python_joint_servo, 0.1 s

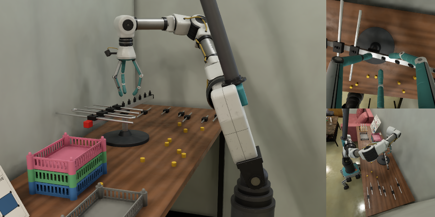R joints -4 128 35 99 -55 91 -29, 536 -293 204, 0 1 -100, -54 -84 -1, 51, tips 0 -33 199, 27 16 199, -27 16 199. Torso joints 127. Base. Camera 140 1525 597, 13 -96 -24, -99 -13 0
arm.servo_j([-0.064, 2.231, 0.618, 1.728, -0.957, 1.583, -0.503])
arm.gripper.move(0.051)
arm.move_thumb(0.000, -0.033, 0.199)
arm.move_index(0.027, 0.016, 0.199)
arm.move_middle(-0.027, 0.016, 0.199)
torso.move(0.127)
base.move(0.000, 0.000, 0.000)

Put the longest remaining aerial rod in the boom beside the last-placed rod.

arm.servo_j([0.059, 2.125, 0.523, 1.734, -1.015, 1.667, -0.369])
arm.move_index(0.028, 0.016, 0.199)
